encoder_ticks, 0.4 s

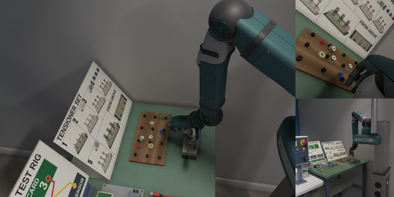R joints 40 60 126 -44 -8, 390 -268 941, -5 -8 -100, 83 -56 0, 18, tips 17 24 106, 17 70 108, 6 43 74. Torso joints 887. Camera 476 310 1824, 4 -66 -75, -100 1 -6
2508,2733,3484,1548,1954,18,17,24,106,17,70,108,6,43,74,887

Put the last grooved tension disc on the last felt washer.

2409,2781,3361,1616,1865,18,17,24,107,17,69,108,6,43,74,887
